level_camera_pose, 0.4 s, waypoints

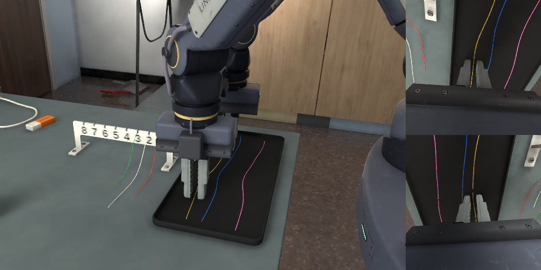R 54 349 698, 0 100 0, -99 0 17, 11. L -4 349 534, 1 100 0, 98 0 -18, 11. Base. Camera 1215, 1 43 90, 100 -2 0
R513587425500600500401500517011 L499587384501600500598500482011 B500500500

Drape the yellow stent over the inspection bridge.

R513587424500600500402500518006 L499587384501600500598499483006 B501499500
